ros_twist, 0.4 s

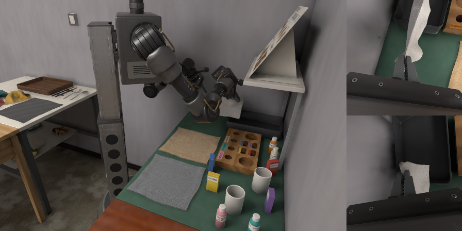R 594 -20 168, 64 11 -76, -41 -79 -45, 4. L 438 93 169, 57 -9 -81, -49 -83 -26, 4. Base. Camera -19 -1111 668, 19 87 -45, 98 -21 1

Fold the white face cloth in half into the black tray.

right_twist: {linear: {x: 0.000, y: -0.002, z: -0.003}, angular: {x: -0.01, y: 0.00, z: -0.01}}
right_gripper: {position: 0.000}
left_twist: {linear: {x: 0.001, y: 0.000, z: -0.001}, angular: {x: 0.00, y: 0.00, z: 0.00}}
left_gripper: {position: 0.000}
cmd_vel: {linear: {x: 0.000, y: 0.000}, angular: {z: 0.000}}
